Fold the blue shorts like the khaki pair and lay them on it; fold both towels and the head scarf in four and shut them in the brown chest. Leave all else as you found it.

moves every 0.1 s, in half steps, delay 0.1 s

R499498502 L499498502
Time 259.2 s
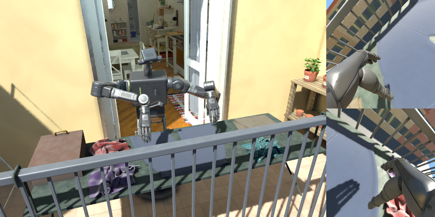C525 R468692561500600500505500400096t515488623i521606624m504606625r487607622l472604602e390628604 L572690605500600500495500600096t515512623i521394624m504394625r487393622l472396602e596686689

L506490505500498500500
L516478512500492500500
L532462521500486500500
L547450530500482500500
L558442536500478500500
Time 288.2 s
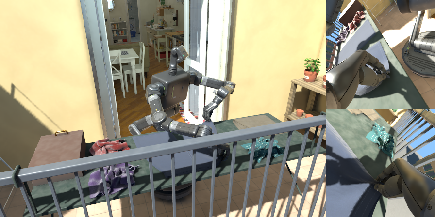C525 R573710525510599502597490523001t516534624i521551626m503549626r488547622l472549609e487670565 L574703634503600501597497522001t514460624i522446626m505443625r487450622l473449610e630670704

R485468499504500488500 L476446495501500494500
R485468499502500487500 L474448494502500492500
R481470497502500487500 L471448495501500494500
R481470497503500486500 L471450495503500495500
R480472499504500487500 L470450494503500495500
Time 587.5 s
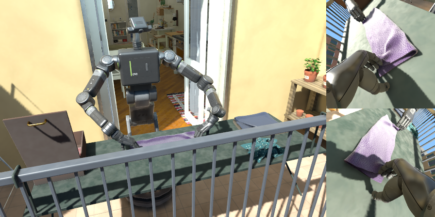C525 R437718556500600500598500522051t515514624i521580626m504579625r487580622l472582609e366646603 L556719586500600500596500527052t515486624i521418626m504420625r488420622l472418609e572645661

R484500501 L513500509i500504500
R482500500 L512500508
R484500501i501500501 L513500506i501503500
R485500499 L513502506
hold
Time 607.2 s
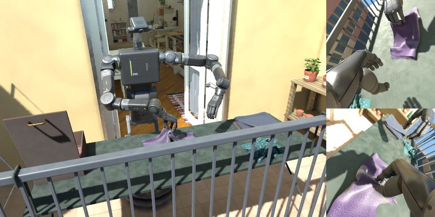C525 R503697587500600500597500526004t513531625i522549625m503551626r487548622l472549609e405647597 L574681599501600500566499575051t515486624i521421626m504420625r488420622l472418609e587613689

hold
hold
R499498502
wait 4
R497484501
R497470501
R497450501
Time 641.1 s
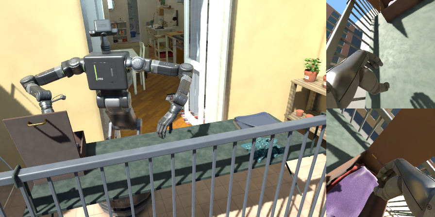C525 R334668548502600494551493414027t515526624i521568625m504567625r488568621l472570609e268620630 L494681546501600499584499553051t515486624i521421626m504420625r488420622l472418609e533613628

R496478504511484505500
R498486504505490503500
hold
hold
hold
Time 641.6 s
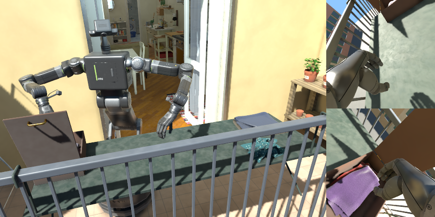C525 R333664549500600500560500420027t515526624i521568625m504567625r488568621l472570609e268619628 L494681545501600499584499553051t515486624i521421626m504420625r488420622l472418609e533613628

L482496500500498500500t500494500i500506500m500506500r500506500l500506500
L463494497t500489500i500511500m500511500r500511500l500511500
L437490496500496500500t500493499i500504499m500502499r500506500l500506500
L423488493500494500500t499500500i500503500m500501500r500501500
L412486492500492500500t500498500i500503500m500504500r500503500l500502500
L411486491500494500500i500504500m500504500
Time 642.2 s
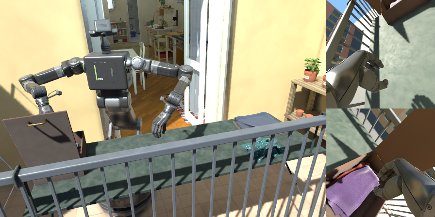C525 R333664549500600500560500420027t515526624i521568625m504567625r488568621l472570609e268619628 L481679544501600500583499556038t515479624i521428626m504425625r488427622l472426609e531618625

L412486492499494502500t500496500m500505500
L411486494499494502500t500493499i500504499
L414486493500492500500t501485496i500509498m500504499
L414486493500492500500t500499500i500501500m500501500
L414488493500492500500t500504501i500497501
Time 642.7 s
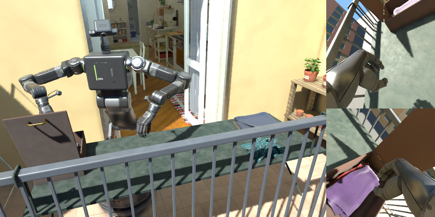C525 R333664549500600500560500420027t515526624i521568625m504567625r488568621l472570609e268619628 L460676542501600500579499561018t516468622i521437624m504432625r488431622l472428609e525628616

L414488493499494502500t499508502i500494501
L414488493499494502500
L416488494500494500500
L430488497500494500500
L448490497
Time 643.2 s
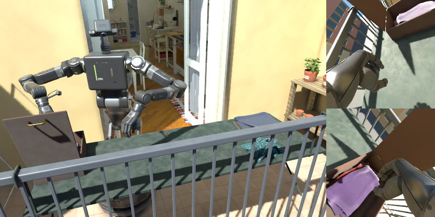C525 R333664549500600500560500420027t515526624i521568625m504567625r488568621l472570609e268619628 L439674540500600500576500566028t515475624i521431625m504432625r488431622l472428609e515637605

L473494500
hold
hold
hold
hold
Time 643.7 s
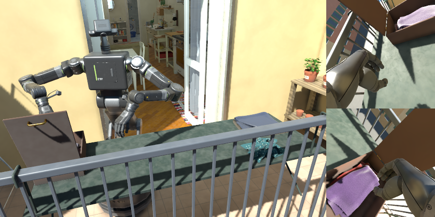C525 R333664549500600500560500420027t515526624i521568625m504567625r488568621l472570609e268619628 L434673540500600500575500566028t515475624i521431625m504432625r488431622l472428609e512639603

hold
L502500501
hold
hold
L502498501
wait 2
B500501500
B499504501
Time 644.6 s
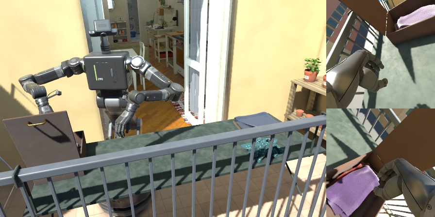C525 R333664549500600500560500420027t515526624i521568625m504567625r488568621l472570609e268619628 L434673540500600500575500566028t515475624i521431625m504432625r488431622l472428609e513639603

B499509502
B498514503
B497519504
B496524506
B495529507
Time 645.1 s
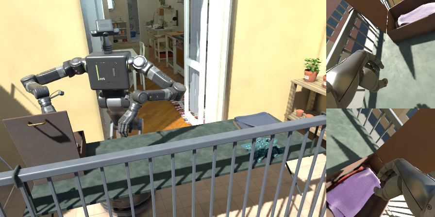C525 R340665548500600500561500421027t515526624i521568625m504567625r488568621l472570609e277619627 L441673540500600500574500567028t515475624i521431625m504432625r488431622l472428609e521638605

B495533507
B494538508
B493542509
B492546510
B492549511
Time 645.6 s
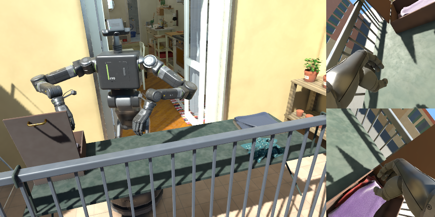C525 R362665548500600500563500422027t515526624i521568625m504567625r488568621l472570609e298619624 L464673543500600500572500569028t515475624i521431625m504432625r488431622l472428609e543638610

B491553512
B490557513
B490559513
B490563514
B489565515
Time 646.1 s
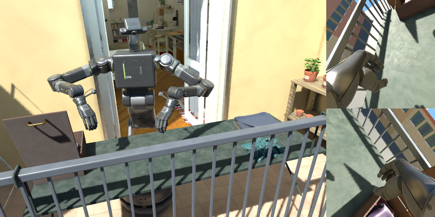C525 R396664548500600500566500425027t515526624i521568625m504567625r488568621l472570609e329619622 L498673548500600500569500572028t515475624i521431625m504432625r488431622l472428609e574639618

B488568515
B488569515
B488571516
B488572517
B488574517
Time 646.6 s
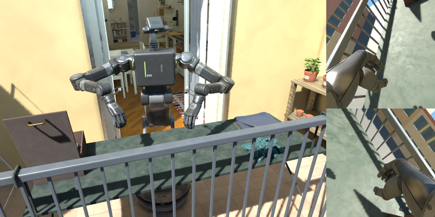C525 R438664551500600500570500429027t515526624i521568625m504567625r488568621l472570609e367619620 L539673556500600500565500576028t515475624i521431625m504432625r488431622l472428609e612638631

B488574516
B487573516
B487574516
B487574517
B488573517
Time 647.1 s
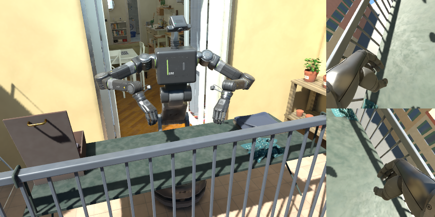C525 R483664557500600500575500433027t515526624i521568625m504567625r488568621l472570609e408619622 L584673568500600500560500580028t515475624i521431625m504432625r488431622l472428609e652638647

B488571516
B488571515
B488569515
B488568515
B489565515
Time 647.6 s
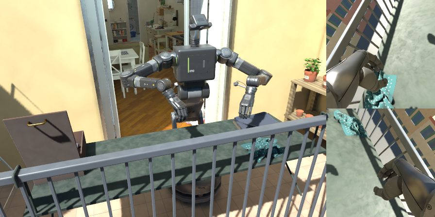C525 R526664564500600500578500438027t515526624i521568625m504567625r488568621l472570609e447619625 L626673581500600500556500583028t515475624i521431625m504432625r488431622l472428609e689638664

B489563514
B490560514
B491557513
B491554512
B492550511
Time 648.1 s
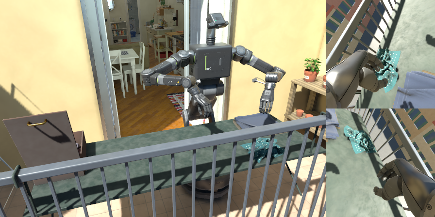C525 R562664573500600500581500442027t515526624i521568625m504567625r488568621l472570609e479619629 L661673595500600500552500586028t515475624i521431625m504432625r488431622l472428609e719638680

B492546510
B493542510
B494538508
B495534507
B495529506
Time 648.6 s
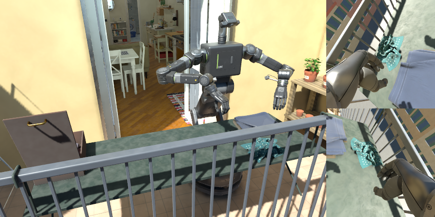C525 R587664580500600500583500444027t515526624i521568625m504567625r488568621l472570609e501619633 L685673605500600500549500587028t515475624i521431625m504432625r488431622l472428609e740638691

B496524506
B497519505
B498515503
B498510502
hold
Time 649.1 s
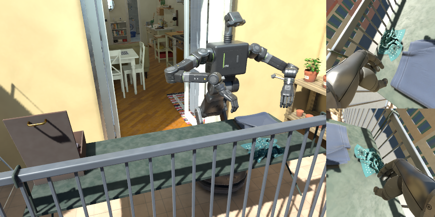C525 R599664584500600500584500446027t515526624i521568625m504567625r488568621l472570609e511619635 L697673610500600500547500588028t515475624i521431625m504432625r488431622l472428609e749639697

hold
hold
hold
hold
hold
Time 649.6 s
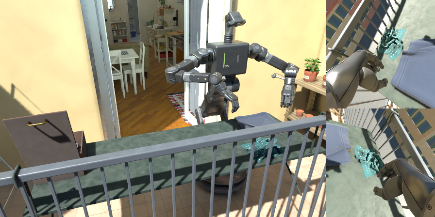C525 R599664584500600500584500446027t515526624i521568625m504567625r488568621l472570609e511619635 L697673611500600500547500588028t515475624i521431625m504432625r488431622l472428609e749639697

hold
B506499495
B517498485
B527497475
B529496474
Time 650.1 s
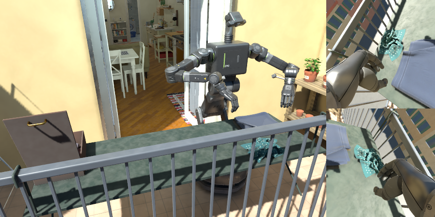C525 R597664582500600499583499444027t515526624i521568625m504567625r488568621l472570609e509619634 L695672606500600499549501587028t515475624i521431625m504432625r488431622l472428609e749639687

B519497483
hold
hold
hold
hold
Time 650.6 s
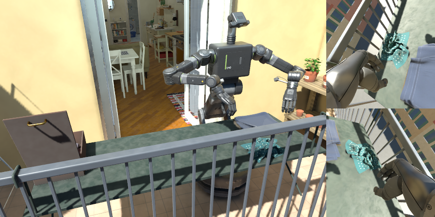C525 R592664575500600500580500440027t515526624i521568625m504567625r488568621l472570609e507619633 L691673596500600500553500585028t515475624i521431625m504432625r488431622l472428609e749638679

hold
hold
hold
hold
hold
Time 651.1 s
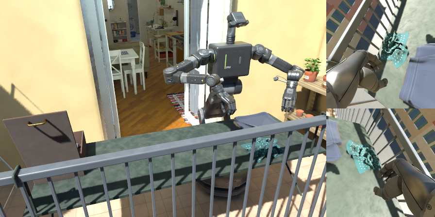C525 R592665575500600500580500440027t515526624i521568625m504567625r488568621l472570609e508619632 L692673595500600500553500585028t515475624i521431625m504432625r488431622l472428609e749639678

hold
R502498501t500499500i500501500m500502500r500502500l500502500 L499498502t500501500m500499500r500499500
R509504496500494500500t500497500i500503500m500504500r500503500l500503500 L496502496500506500500t500502500i500498500m500497500r500498500l500498500
R520510492500490500500 L491504491500514500500
R532518489500482500500 L485510486500524500500
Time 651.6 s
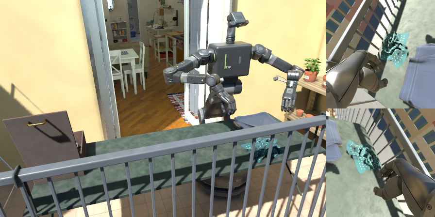C525 R593665575500600500582500442031t515524624i521570625m504570625r488570621l472572609e509620631 L691673595500600500555500584031t515476624i521430625m504430625r488430622l472428609e748639677

R540524487500478500500 L481516484500530500500r500499500
R544528484500474500500 L478520482500534500500
R543532486500474500500 L479520480500534500500
R540534487500474500500 L479524483500534500500
R539536488500474500500 L479526483500534500500
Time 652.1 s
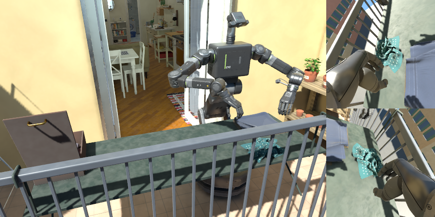C525 R603672571500600500591500460033t515523624i521571625m504571625r488571621l472573609e519625624 L686678590500600500575500566032t515477624i521429625m504429625r488429622l472427609e743641670

R538536490500474500500 L479528485499534502500
R536538491498474499500 L479528485499534502500
R533540492498476499500 L480530486500534500500
R534542495500476500500 L480530486498534499500
R533542496500474500500 L478534487498534499500
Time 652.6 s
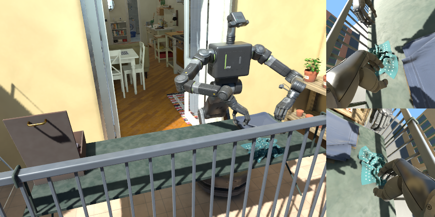C525 R612682568500600500598500480033t515523624i521571625m504571625r488571621l472573609e529631618 L681686586500600500591500541033t515477624i521429625m504429625r488429622l472427609e736644662

R530544497500474500500 L479536488500534500500
R530546499500476500500 L479536485500534500500
R531548500500480500500 L479538485500534500500
R529552501498480499500 L476544486500534500500
R526554502498480499500 L479548488500534500500
